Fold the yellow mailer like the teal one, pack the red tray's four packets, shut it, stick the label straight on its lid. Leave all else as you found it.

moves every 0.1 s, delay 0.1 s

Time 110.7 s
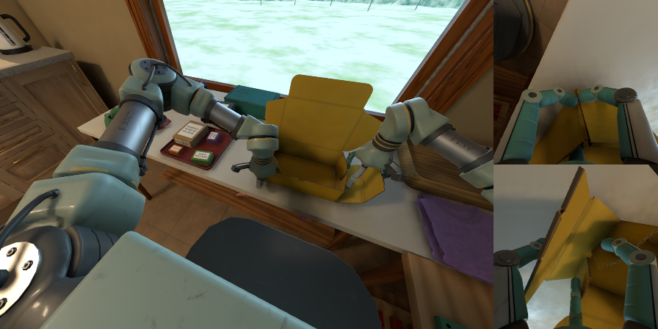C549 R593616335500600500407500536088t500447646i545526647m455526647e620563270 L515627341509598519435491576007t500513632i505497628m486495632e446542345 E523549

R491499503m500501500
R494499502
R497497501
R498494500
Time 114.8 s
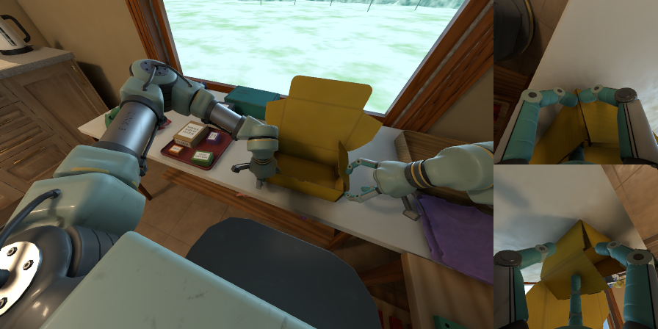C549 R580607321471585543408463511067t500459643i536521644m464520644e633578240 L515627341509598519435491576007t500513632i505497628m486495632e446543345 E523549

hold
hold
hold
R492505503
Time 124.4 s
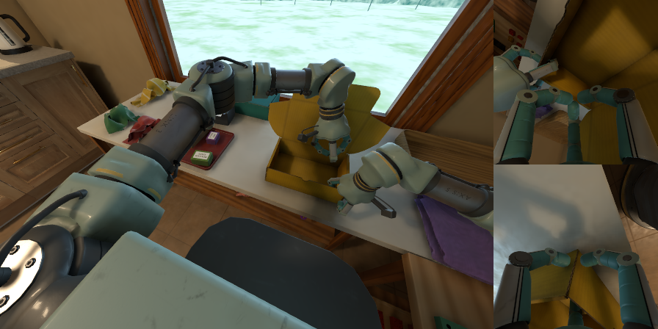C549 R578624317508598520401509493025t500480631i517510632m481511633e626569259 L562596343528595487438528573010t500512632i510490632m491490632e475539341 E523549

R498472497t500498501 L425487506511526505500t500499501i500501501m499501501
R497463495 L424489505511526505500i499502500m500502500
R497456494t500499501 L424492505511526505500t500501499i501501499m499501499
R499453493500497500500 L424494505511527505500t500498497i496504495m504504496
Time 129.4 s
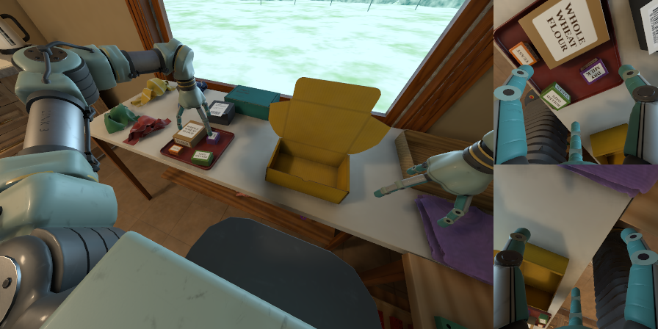C549 R606594304498599514448511415142t500418647i571541647m430541647e639545234 L444604398502600501536499593142t500579647i568461647m432460647e410535334 E523549

L462531540499504503500
L471531531500503502500
L483522518
L492511508
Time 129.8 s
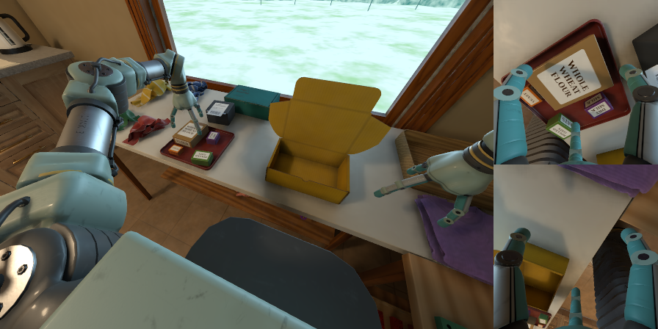C549 R606594304498599513448510415142t500418647i571541647m430541647e639545234 L434613408501600499539500592142t500580646i569460647m432460647e420544339 E523549

hold
hold
hold
hold
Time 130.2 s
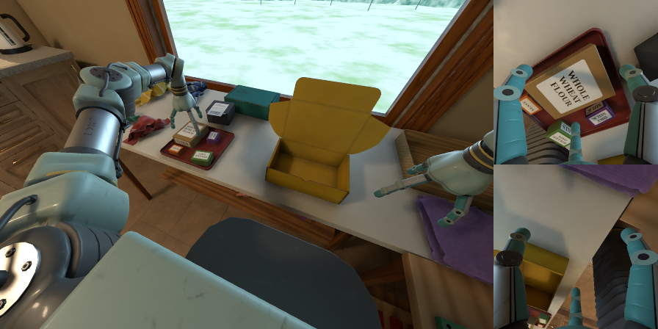C549 R606594304498599514448511415142t500418647i571541647m430541647e639545234 L434614409500600500539500592142t500580646i569460647m432460647e421544340 E523549

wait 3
L501498498
hold
hold
L501503498
L501508499
L501515499
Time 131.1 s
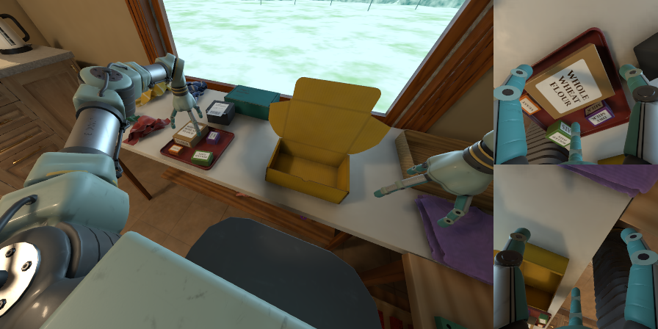C549 R606594304498599513448510415142t500418647i571541647m430541647e639545234 L435615409500600500539500592142t500580646i569460647m432460647e421545340 E523549

L500518499
L500517498
L500512498
L500506498
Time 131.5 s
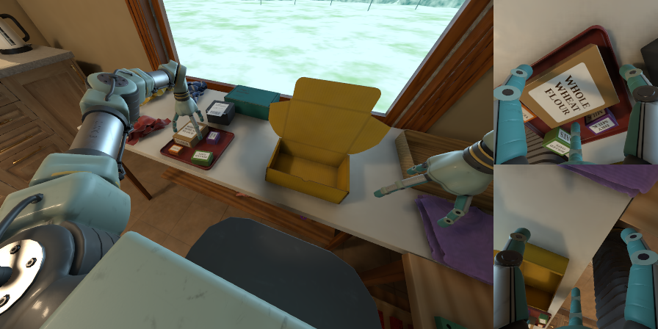C549 R606594304498599513448510415142t500418647i571541647m430541647e639545234 L435621409500600500539500592142t500580646i569460647m432460647e422549340 E523549

hold
hold
hold
Lt500491500i494504499m506504499
Lt500487500i491505499m509506499
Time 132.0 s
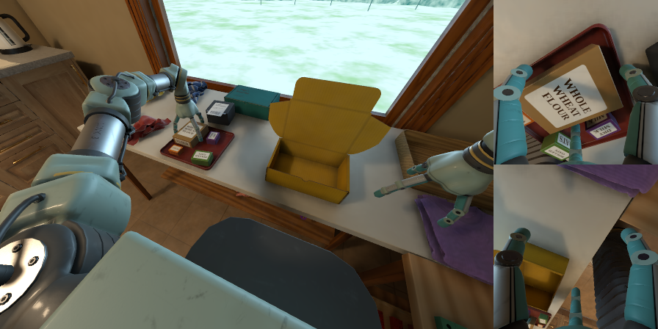C549 R606594304498599514448510415142t500418647i571541647m430541647e639545234 L435622409500600500539500592134t500575647i565462647m435462647e422549340 E523549

Lt500488500i491505500m509506500
Lt500492500i490506500m510506500
Lt500495500i491505500m505503500
Lt500496500i501500500m504502500
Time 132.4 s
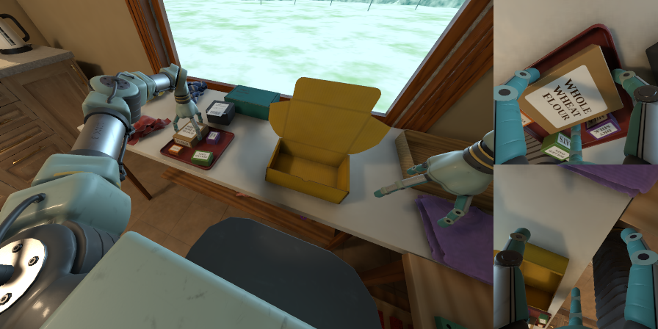C549 R606594304498599513448510415142t500418647i571541647m430541647e639545234 L435622409500600500539500592114t500565647i557467646m444468647e422549340 E523549

L500498498t500505500i498501500
Lt500501501i492504501m509505501
Lt500496502i484509501m515508501
Lt500491501i483509501m516509500
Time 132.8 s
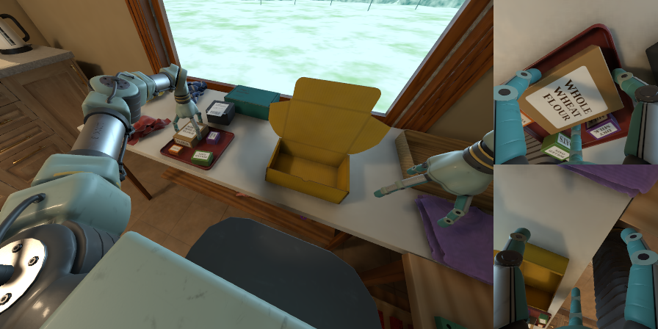C549 R606594304498599514448510415142t500418647i571541647m430541647e639545234 L435622409500600500539500592113t500566647i557469647m445470647e421549340 E523549

L499498498m516507500
Lt500493501
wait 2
L500485497
L501470497
L509450494500498500500
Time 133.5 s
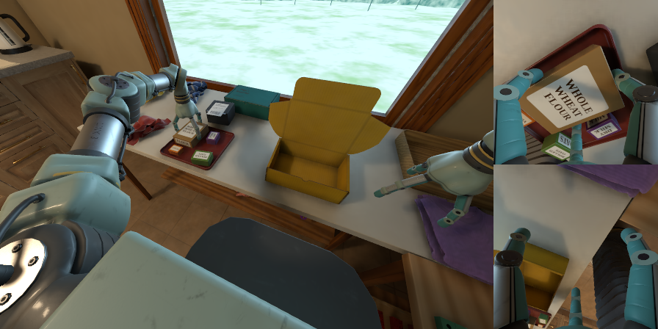C549 R606594304498599513448510415142t500418647i571541647m430541647e639545234 L435619409500600500539500592111t500565648i556470647m446471647e421547340 E523549

L520438488500495500500
L538442480500488500500e502461495
L553454472500480501500
L564470467499474501500
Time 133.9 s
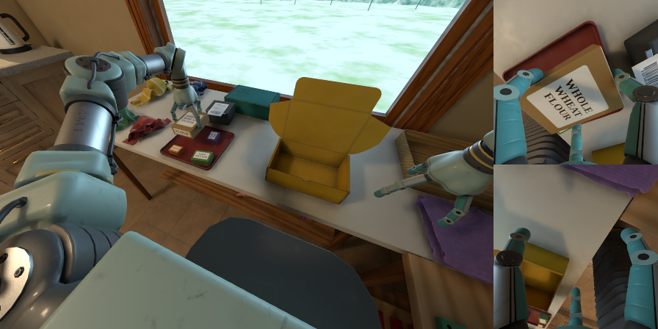C549 R606594304498599514448511415142t500418647i571541647m430541647e639545234 L445600404500600501527499596111t500565648i556470647m446471647e419534338 E523549

L568480465499472500500
L570486464500471500500
L570489463500471500500
L571491463500471499500
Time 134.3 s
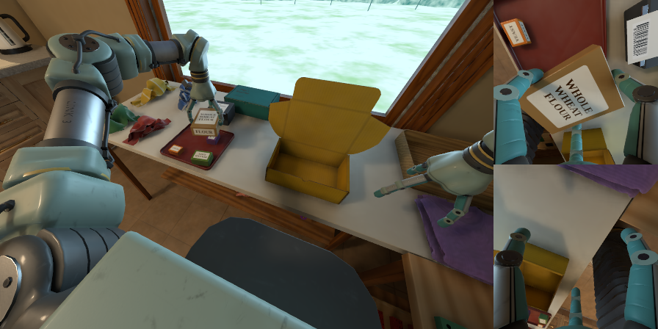C549 R606594304498599513448510415142t500418647i571541647m430541647e639545234 L466596393499600500498500600111t500565648i556470647m446471647e423529338 E523549

L571493463500471499500
L571495464499471499500
L571497464499471500500
L570498464499471500500
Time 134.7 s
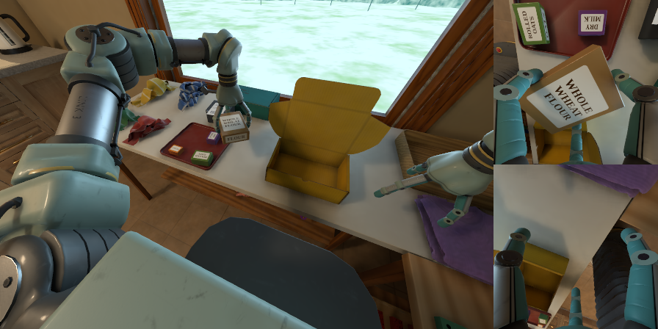C549 R606594304498599513448510415142t500418647i571541647m430541647e638545234 L494594380500600500461500592111t500565648i556470647m446471647e435527340 E523549

L570498464500471500500
L570498464500471499500
L570499463500471499500
L570499464500471499500i484506501
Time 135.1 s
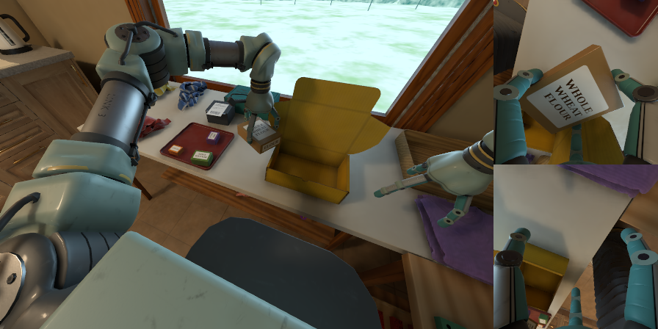C549 R605594304498599513448510415142t500418647i571541647m430541647e638545234 L518594368499600500432500573111t500565648i556470647m446471647e453528342 E523549

L570500464500471499500
L570501464500471499500
L570502464500473499500
L568507465500481500500
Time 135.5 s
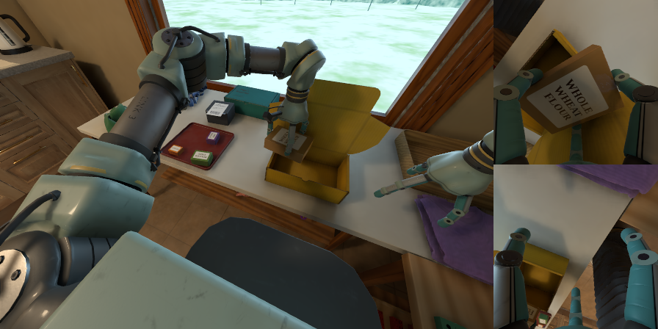C549 R605594304498599514448510415142t500418647i571541647m430541647e638545234 L543595355500600500411500546111t500565648i556470647m446471647e474530339 E523549

L564515467
L548534474
L531552483
L513558492
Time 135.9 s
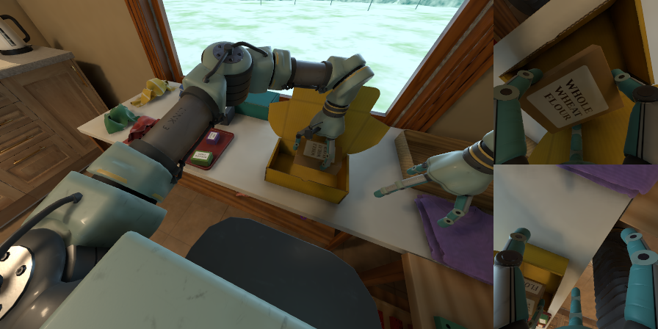C549 R605594304498599514448510415142t500418647i571541647m430541647e638545234 L561606346499600500408499538111t500565648i556469647m446471647e492538333 E523549

L504552497
L499536499
L499522498m516505501
L499510498500500499500
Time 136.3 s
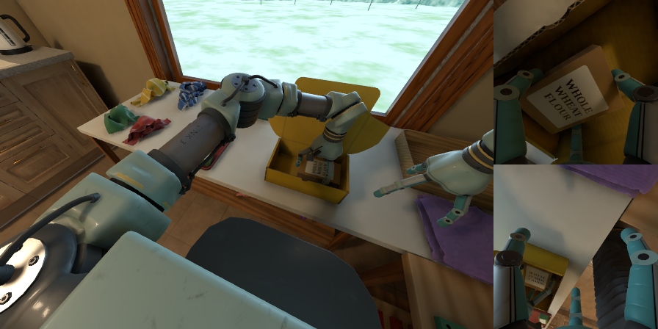C549 R605594304498599513448510415142t500418647i571541647m430541647e638545234 L563620345499600500408499538111t500565648i556470647m446471647e495548333 E523549

hold
hold
hold
Lt500495501i488504501m512504501
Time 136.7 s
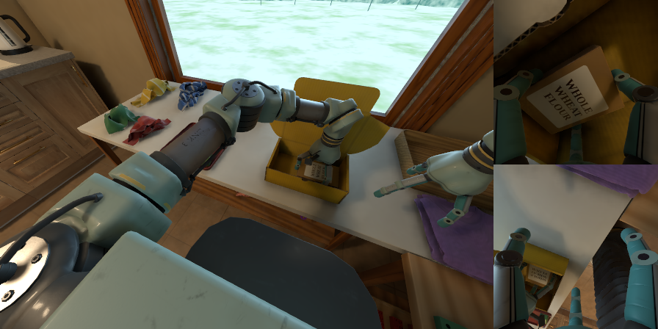C549 R605594304498599514448510415142t500418647i571541647m430541647e638545234 L563622346500600500408500538111t500565648i556469647m446470647e495549334 E523549

L498498499t500498500i496501500m504502500
Lt500501500i501500500m499500500
L498496499t500502500i502499500m498499500
L499494500t500504500i503498500m498498500
L499490499t500505500i503498500m497498500
L499483499t500504499i504497500m495496500
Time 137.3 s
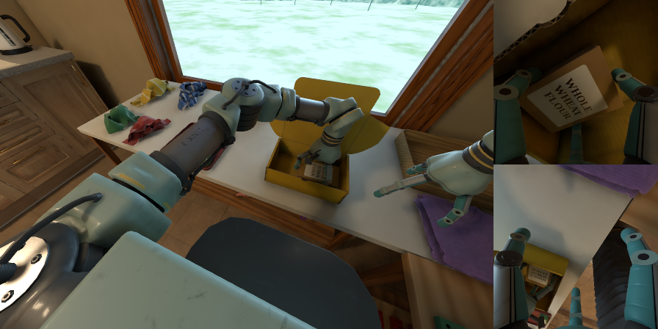C549 R605594304498599514448510415142t500418647i571541647m430541647e638545234 L563620345500600500408500538120t500570648i560467647m442468647e495548334 E523549

L498475499i502497500m495496500
L498466500
L497461500
L490461503
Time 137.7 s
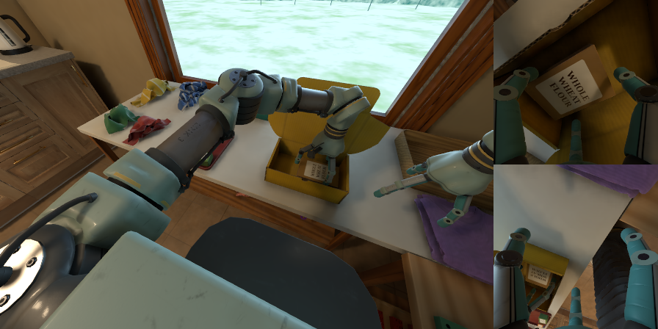C549 R605594304498599514448510415142t500418647i571541647m430541647e638545234 L563609346500600500408500538126t500571647i561465647m438465647e494541333 E523549

L482467505
L483478505
hold
hold
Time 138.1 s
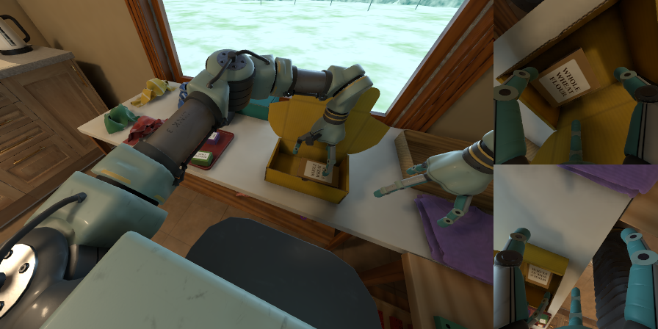C549 R605594304498599514448511415142t500418647i571541647m430541647e638545234 L559602347500600500408500538126t500571647i561465647m438465647e489535335 E523549

hold
hold
hold
hold
L497499500
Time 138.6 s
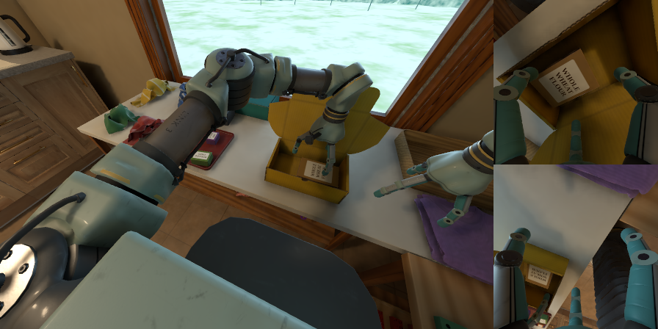C549 R605594304498599514448510415142t500418647i571541647m430541647e638545234 L558602347500600500408500538126t500571647i561465647m438465647e489535335 E523549

L497499501
hold
hold
hold
L481497503500503500500t500495500i497501500m503501500
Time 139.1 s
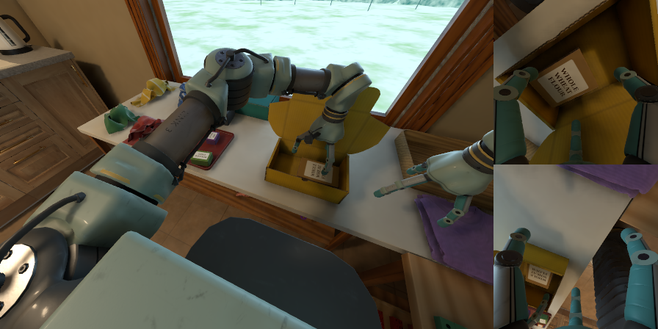C549 R605594304498599514448510415142t500418647i571541647m430541647e638545234 L558603348500600500408500538126t500571647i561465647m438465647e489535335 E523549

L463495507500507500500t500487500i490505500m510505500
L444493513500512500500
L434492515500514500500i490506500m509505500
L429493515500515500500t500496500i490506500m509505500
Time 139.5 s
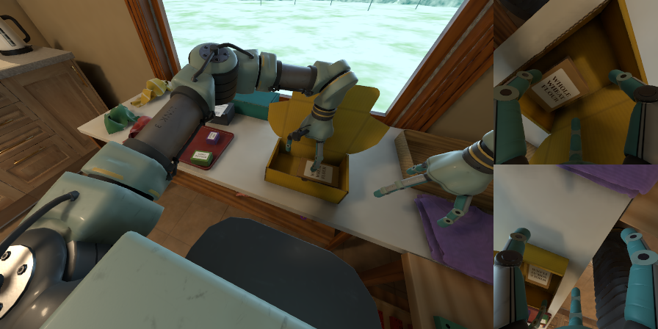C549 R605594304498599514448510415142t500418647i571541647m430541647e638545234 L546601351500600500412500547106t500560647i553469647m446469647e473533340 E523549

L428494515500516500500t500497500i490506500m509505500
L428496515500516500500t500496500i490506500m509505500e436493505
L428497516500516500500t500493500i490506500m510505500e436492500
L428498516500515500500t500492500i491505500m510506500e438495497
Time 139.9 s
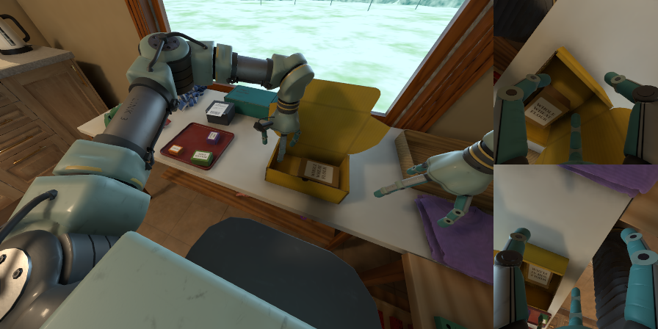C549 R605594304498599514448510415142t500418647i571541647m430541647e638545234 L518600357500600500423500564084t500555647i540477647m457475647e450529342 E523549

L428499516500515500500t500491500i496503500m504502500
L428500516500516500500t500491500i497502500m505503500
L428501516500516501500t500499499i496502499m504502499
L428502515500516501500t500496499i491505498m510506498
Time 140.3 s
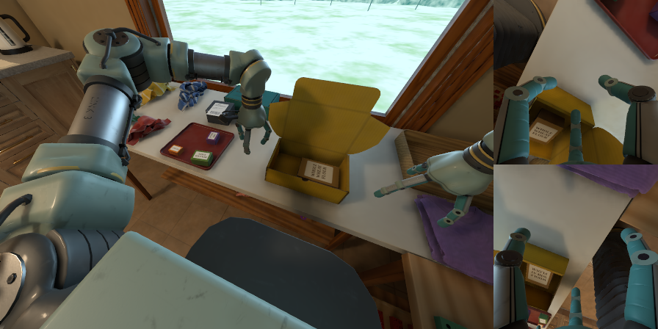C549 R606594304498599514448510415142t500418647i571541647m430541647e638545234 L494600363501600500437500578068t500545647i535480647m464479647e428529339 E523549

L428503515500515501500t500498500i499500500m501501500
L428504516500516500500t500494499i496502499m504503499
L428505516500516500500t500498501i504498501m497498501
L429507516500516500500t500497500
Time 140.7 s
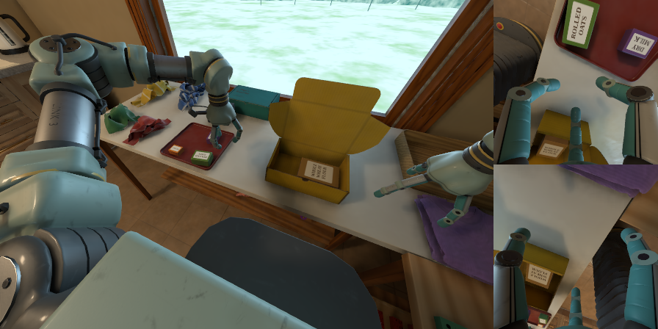C549 R606594304498599514448510415142t500418647i571541647m430541647e639546234 L469602369501600500453500588059t500541646i531482646m469482646e409531332 E523549

L429509515500515501500
L430511515500516501500
L430513515500516501500
L431518515500516501500
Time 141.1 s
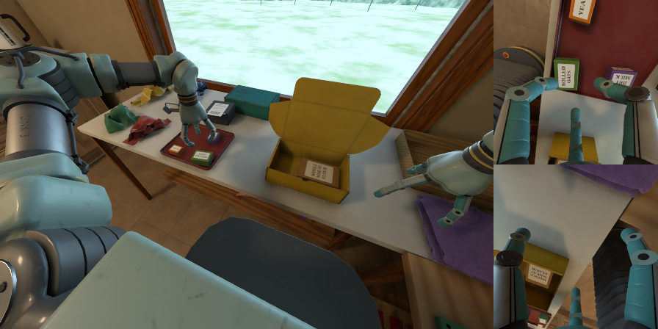C549 R606594304498599514448510415142t500418647i571541647m430541647e639546234 L445606375500600500470500595063t500540646i534481647m466480647e396536325 E523549

L434521515501515500500
L444524512501511500500
L457523509
L474516505
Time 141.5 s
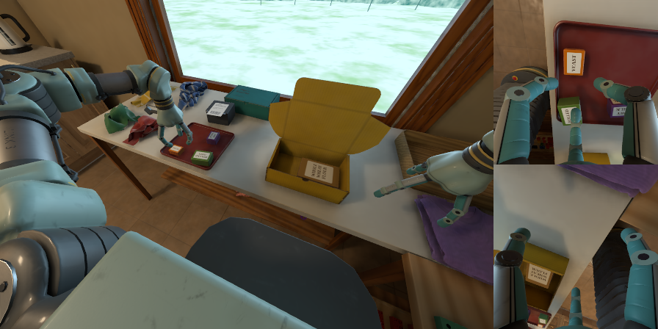C549 R606594304498599514448511415142t500418647i571541647m430541647e639546234 L426613379501600500483500599063t500540646i534480647m466480647e389541320 E523549

hold
hold
L500498498500500501500
hold
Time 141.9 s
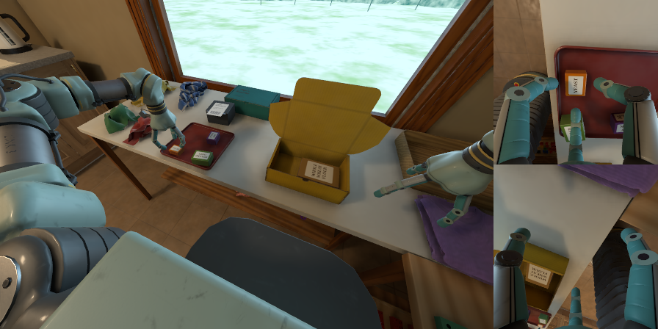C549 R606594304498599513448510415142t500418647i571541647m430541647e639546234 L421616381501600500484500599063t500540646i534480647m466480647e388542319 E523549

L501498499
hold
L501501499500501500500
L502505499500502500500
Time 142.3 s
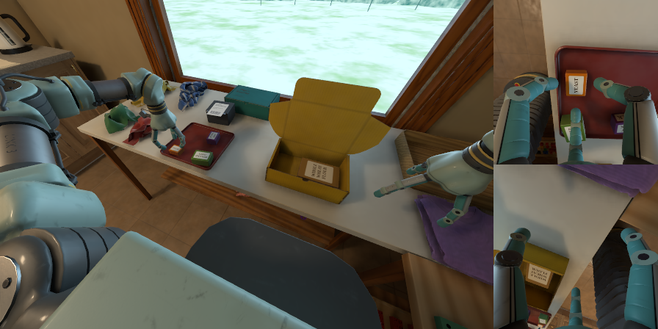C549 R606594304498599513448510415142t500418647i571541647m430541647e639546234 L422616380500600500484500599063t500540646i534480647m466480647e388542320 E523549

L502510499500503500500
L501515499
L500515499
L500513499
